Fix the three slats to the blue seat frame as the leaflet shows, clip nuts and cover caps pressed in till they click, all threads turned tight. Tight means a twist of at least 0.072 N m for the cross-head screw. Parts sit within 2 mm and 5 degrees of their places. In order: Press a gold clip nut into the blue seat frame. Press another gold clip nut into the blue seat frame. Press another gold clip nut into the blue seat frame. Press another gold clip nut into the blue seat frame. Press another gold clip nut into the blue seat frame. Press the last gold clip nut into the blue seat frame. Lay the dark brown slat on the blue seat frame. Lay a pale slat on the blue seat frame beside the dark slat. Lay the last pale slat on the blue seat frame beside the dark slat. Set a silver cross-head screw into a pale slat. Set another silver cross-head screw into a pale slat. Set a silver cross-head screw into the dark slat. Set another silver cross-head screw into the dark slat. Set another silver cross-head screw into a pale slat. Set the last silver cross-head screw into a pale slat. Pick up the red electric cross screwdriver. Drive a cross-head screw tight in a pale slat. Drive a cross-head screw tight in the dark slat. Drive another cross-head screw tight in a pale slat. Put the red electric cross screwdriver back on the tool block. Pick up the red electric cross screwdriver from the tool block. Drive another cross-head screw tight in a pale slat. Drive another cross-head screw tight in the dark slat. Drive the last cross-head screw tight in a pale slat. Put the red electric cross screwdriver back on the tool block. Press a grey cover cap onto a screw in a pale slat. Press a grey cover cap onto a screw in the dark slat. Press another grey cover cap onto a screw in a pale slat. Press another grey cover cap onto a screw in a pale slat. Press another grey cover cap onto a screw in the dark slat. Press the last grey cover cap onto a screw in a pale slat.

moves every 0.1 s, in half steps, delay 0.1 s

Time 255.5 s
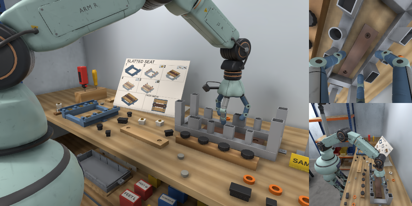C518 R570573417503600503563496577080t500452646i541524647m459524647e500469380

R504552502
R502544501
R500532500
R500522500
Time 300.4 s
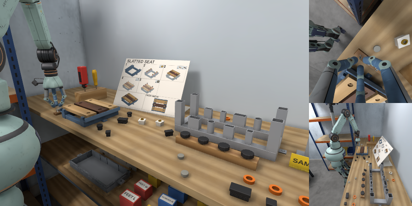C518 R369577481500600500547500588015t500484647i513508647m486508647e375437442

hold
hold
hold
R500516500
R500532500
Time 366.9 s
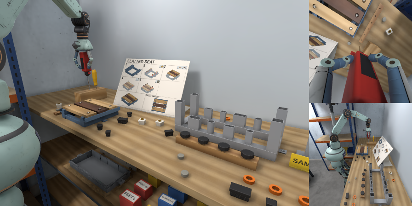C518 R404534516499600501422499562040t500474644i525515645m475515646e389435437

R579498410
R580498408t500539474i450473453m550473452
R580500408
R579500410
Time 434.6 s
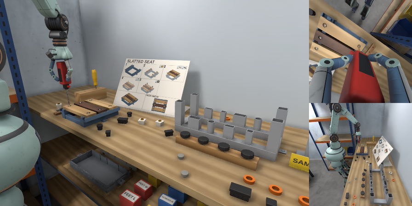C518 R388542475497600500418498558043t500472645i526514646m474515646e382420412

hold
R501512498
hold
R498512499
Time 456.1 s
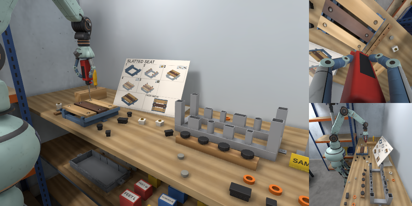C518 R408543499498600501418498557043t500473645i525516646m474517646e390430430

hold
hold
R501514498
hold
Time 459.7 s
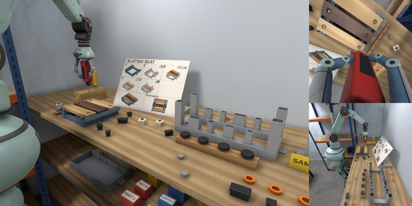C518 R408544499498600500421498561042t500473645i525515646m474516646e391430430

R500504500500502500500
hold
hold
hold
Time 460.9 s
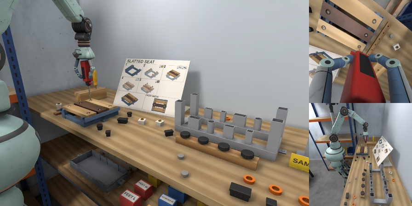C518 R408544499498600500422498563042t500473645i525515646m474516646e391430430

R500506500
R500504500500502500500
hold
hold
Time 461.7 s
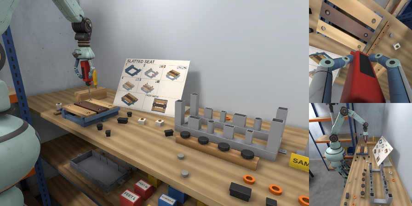C518 R408544499498600500423498564042t500473645i525515646m474516646e391430430

R501504498500502500500
hold
hold
hold
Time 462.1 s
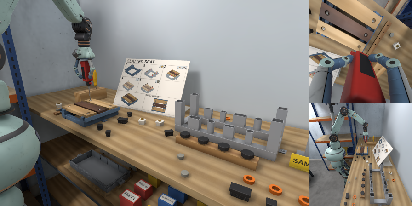C518 R408544499498600500424498565042t500473645i525516646m474516646e391430430

hold
R500504500500502500500
hold
R501504498498502499500
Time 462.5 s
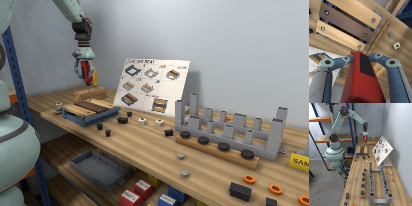C518 R408544499498600501424498565042t500473645i525516646m474516646e391430430

hold
hold
R500506500500502500500
R500498500500500500500
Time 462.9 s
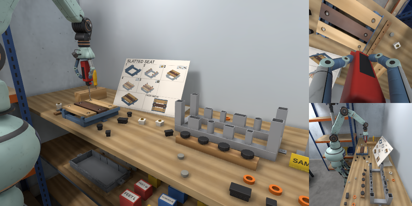C518 R408544499498600500425498566042t500473645i526515646m474516646e391430430

hold
Ri465484479
hold
hold
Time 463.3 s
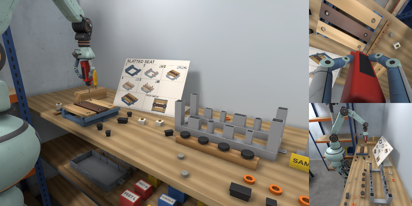C518 R408544499498600500424498565042t500473645i526515646m475517646e391430430

R500500500500486500500
R500500500500474500500
R500500500500482500500
hold
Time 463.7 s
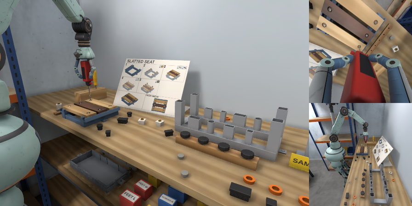C518 R408544499498600500417498556042t500473645i525516646m474516646e391430430

hold
R500496500
R500492500
R500488500
R500482500
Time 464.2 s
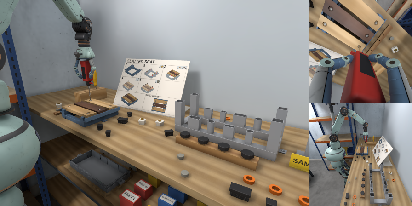C518 R408543499498600500417498556042t500473645i525516646m474516646e391430430

R495476509
R486474522
R471476548500502500500
R458480575498506499500
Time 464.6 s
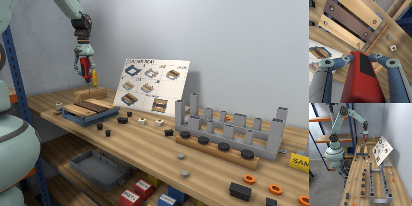C518 R407539501498600500417498556042t500473645i525516646m474516646e390430430

R445486595498506499500
R441490603500506500500
R443492599502508501500
R448494590502508501500m535483480
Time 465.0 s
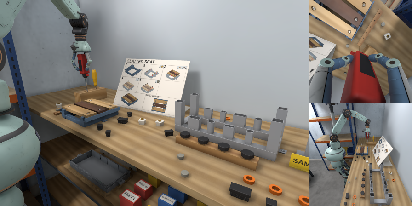C518 R396536520498600499419499559042t500473645i525516646m474516646e386438442

R459498569
R474502543
R488502519
R497500505
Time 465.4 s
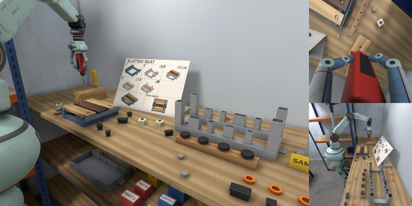C518 R387536535498600499422499562043t500473645i525516646m474516646e382449452

hold
hold
R501506498502502501500
R501514498
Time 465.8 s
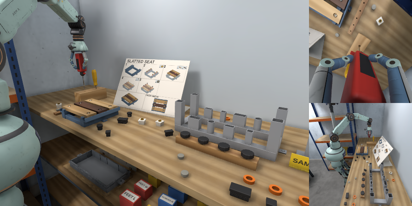C518 R387536536498600500422498562043t500473645i525516646m474516646e382449453

R501518498502502501500
R500520500
R500524500
R500532500t500522490i465483479m536483479
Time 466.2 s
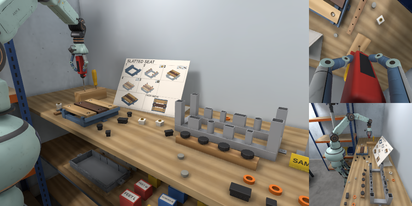C518 R387541536497600501422497563043t500473645i525516646m474516646e382450453

R501544498
R500550500
R500548500
R500540500
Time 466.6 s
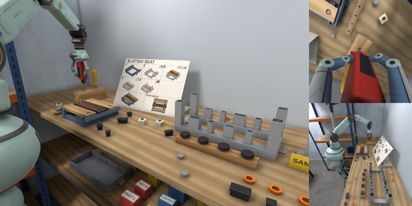C518 R387550536497600501422497563043t500473645i525516646m474516646e383454456

R500522500
R501506498
hold
R500498500
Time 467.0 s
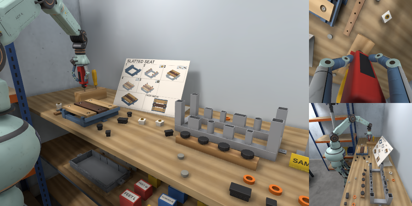C518 R387555536497600501422497563043t500473645i525516646m474516646e383455457

R500500500t500517493i472487486m528487486
R500500500t500506498i490495497m510495497
Rt500499500i501500500m499500500
Rt500497500i502501500m498501500
Rt500495500i504502500m496502500
Rt500488500i509505500m491505500
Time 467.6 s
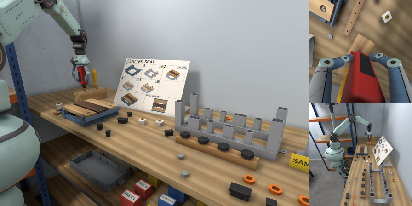C518 R387555536497600501422497563048t500470646i528517646m471517646e383455457

Rt500489501i510505500m491505500
Ri506503500m495502500
hold
hold
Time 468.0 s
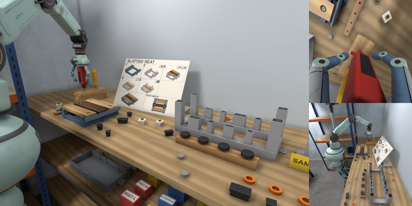C518 R387555536497600501422497563068t500459647i536521646m464521646e383455457

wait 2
R500496500
R500488500
R500474500
R501456498
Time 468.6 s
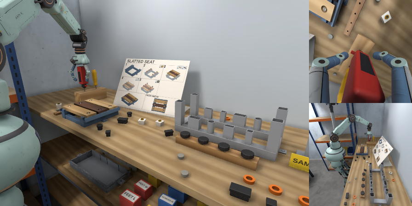C518 R387553536497600501422497563068t500459647i536521646m464521646e383455457

R503434499
R503416499
R503412499
R504422497t500506500i495497500m505497500
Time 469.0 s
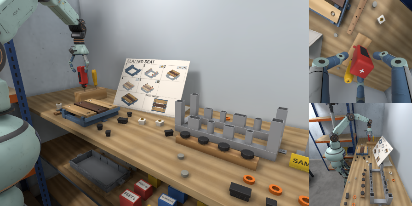C518 R388538536497600501422497563068t500458647i536521646m464521646e383450453

R513446493500502500500t500512500i490494500m510494500
R528470485500506500500t500512500m510494500
R553488471498512499500t500510500i490494500m510494500
R573502458496518498500t500505500i496497500m504498500
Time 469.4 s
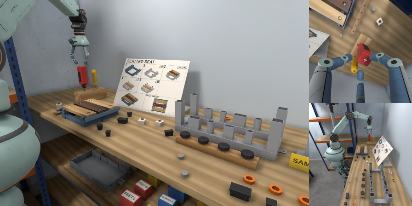C518 R392528534498600501424497565047t500470647i528516646m473516646e384445449

R578526457499518497500t500503500i496498500m504498500
R571552462499516497500t500504499i496498499m504498499
R555580472498514499500t500511496i487492495m513492495
R542602479498510499500t500503499i496497499m504498499
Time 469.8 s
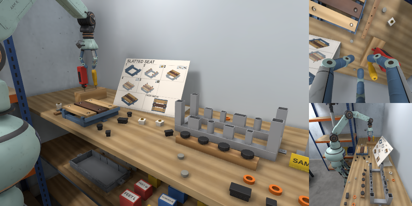C518 R409538524499600500434499575030t500477645i520512645m480512645e391443445

R533616483499508497500t500497501i502501501m497501501
R528618485499506497500
R525618486501506498500
R522608487501506498500i502501501m498501501
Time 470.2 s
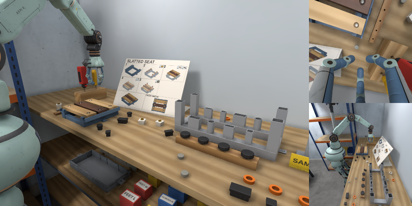C518 R415563520500600500438500579034t500475646i521512646m478512646e396451451

R515586492
R507558495
R503528499
hold
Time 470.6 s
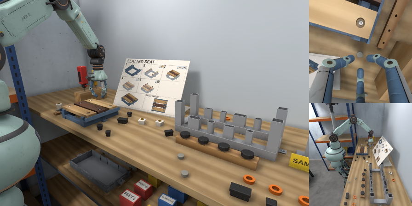C518 R417577519500600500439500580036t500475646i522513646m477513647e398458455

R500500500
hold
R500502500
R500514500
R501528498
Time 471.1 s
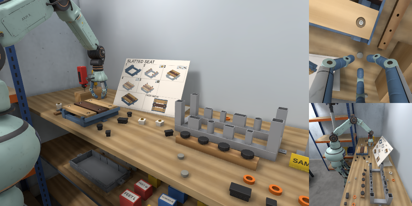C518 R417578519500600500439500580036t500475646i522513646m477513647e399459456

R501538498500502500500
R503540499
R502534501
R500520500
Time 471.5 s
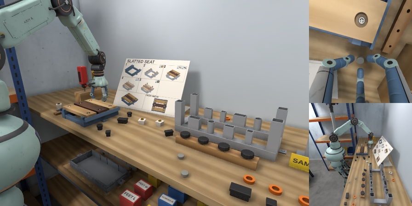C518 R418586519500600500440500580036t500475646i522513646m477513647e400464458

R498510499
hold
hold
Rt500505500i495497500m505497500
Rt500511500i490494500m510494500
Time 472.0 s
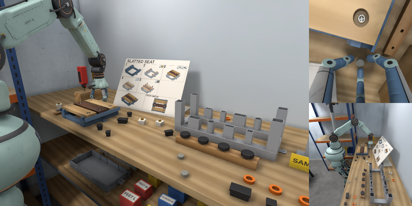C518 R417587519500600500440500580035t500475646i522513647m477513647e400464459

Rt500511500i490494500m511494500
Rt500502499i496498498m504498498
Rt500505498i493496496m508496496
Rt500508496i489494494m511494494
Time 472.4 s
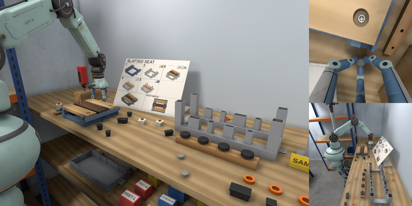C518 R417587519500600500440500580018t500484647i515508647m485508647e400464459

hold
hold
Rm509495495
hold
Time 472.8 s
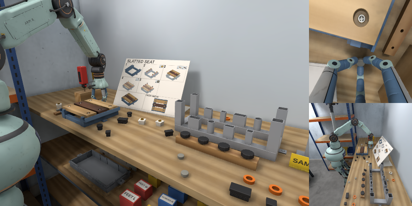C518 R417587519500600500440500580016t500484646i514508646m486508646e400464459

hold
R501482498
R497460492
R486442470
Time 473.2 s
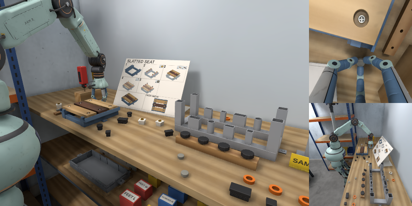C518 R417586519500600500440500580016t500484646i514508646m486508646e399463458

R475434447
R468438430
R465452426
R473474442
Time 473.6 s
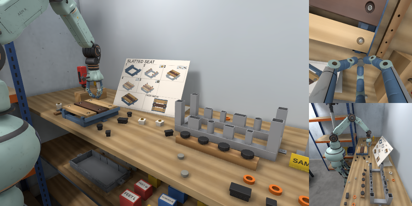C518 R413573509501600501440500580016t500484646i514508646m486508646e396449449

R484492465
R494500486
hold
hold
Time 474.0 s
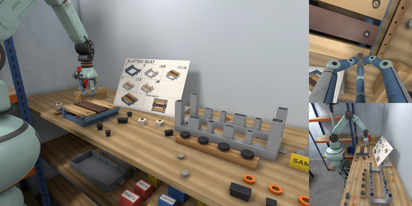C518 R409570500500600500440500580016t500484646i514508646m486508646e394442444

R498516495
R498528490
R499526493
R501516498
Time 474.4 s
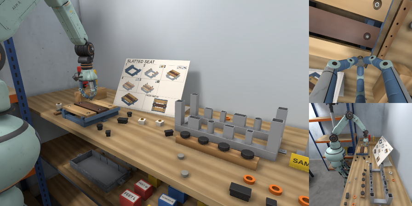C518 R409573499500600500440500580016t500484646i514508646m486508646e395444445

R501508498
Rt500506497i493496496m506496497
Rt500502499i498498499m502499499
Rt500499500i501500500m499501500
